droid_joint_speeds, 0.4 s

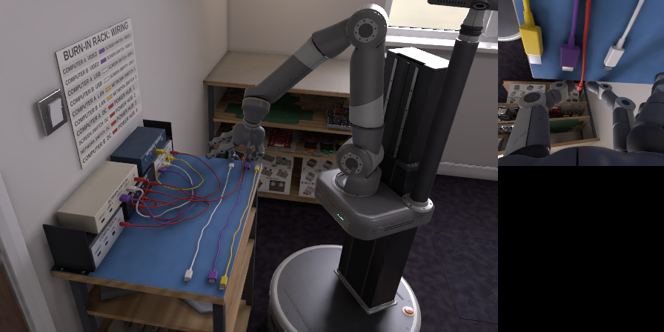R joints 59 1 18 136 -38 37 -4, 323 -325 6, 2 -35 -94, 91 -38 16, 22, tips 0 -24 176, 30 124 157, 0 21 178, -30 125 157. Torso joints 534. Base. Camera 811 855 756, -34 -78 -52, -92 38 3

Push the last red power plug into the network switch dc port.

[0.01, 0.01, 0.00, -0.01, 0.04, 0.01, -0.05, 0.92, 0.000, 0.014, -0.001, 0.000, 0.000, 0.000, 0.000, -0.012, 0.000, 0.000, 0.000, 0.000, 0.000, 0.000, 0.000, 0.000]
